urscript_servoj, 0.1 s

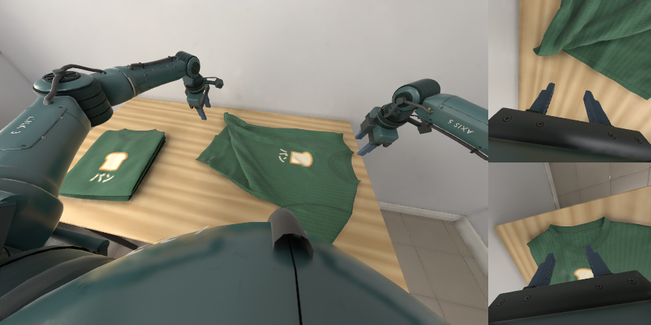R joints 79 46 -80 78 -105 78 -58, 592 -295 121, 24 1 -97, -97 -1 -24, 57. L joints 88 33 -95 53 86 -68 -68, 670 303 124, 30 1 -96, -96 -2 -30, 56. Torso joints 390. Base. Head 12 50. Camera 105 16 513, 63 13 -77, 21 -98 0
servoj([1.3778, 0.7997, -1.3970, 1.3662, -1.8311, 1.3674, -1.0160]) # right
rq_move(122) # right
servoj([1.5333, 0.5786, -1.6556, 0.9171, 1.4983, -1.1884, -1.1847]) # left
rq_move(125) # left
set_torso([0.390])
set_base([0.000, 0.000, 0.0000])
set_head([0.2099, 0.8722])

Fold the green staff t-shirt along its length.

servoj([1.3744, 0.8650, -1.3960, 1.4934, -1.7825, 1.4550, -0.9613]) # right
servoj([1.5460, 0.5664, -1.6480, 0.9129, 1.5440, -1.3095, -1.1923]) # left
set_head([0.2077, 0.8693])
